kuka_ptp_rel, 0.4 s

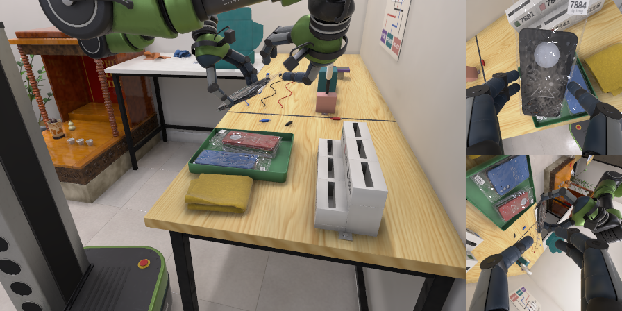R joints 4 39 62 31 -97 -139, 641 -105 1074, -44 75 -50, -66 11 75, 34, tips 0 -26 146, 12 25 147, -12 25 147. L joints -20 8 105 29 -96 64, 559 7 995, 56 -7 -82, -59 -74 -34, 76, tips 0 46 145, 12 -47 146, -12 -47 147. Torso joints 730. Base. Camera 568 -723 1203, -4 88 -47, 100 2 -4

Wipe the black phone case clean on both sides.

R: PTP_REL {A1 -0.43, A2 0.34, A3 -0.59, A4 0.02, A5 0.11, A6 0.30}
R: GRIP(34.1)
L: PTP_REL {A1 0.69, A2 -0.74, A3 1.48, A4 -0.60, A5 0.07, A6 -4.46}
L: GRIP(61.1)
